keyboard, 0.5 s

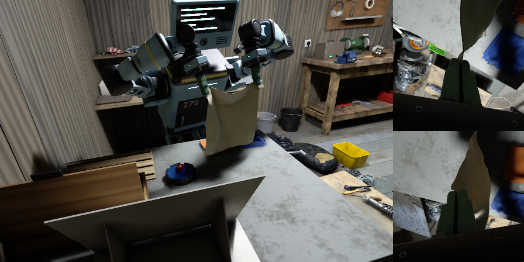R 17 231 850, 28 93 -24, -46 34 82, 2. L 234 234 951, 10 94 -32, -39 33 86, 2. Base. Camera 558, -3 42 91, 100 7 0

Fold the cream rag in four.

R> a6 s3 x2 L> x2
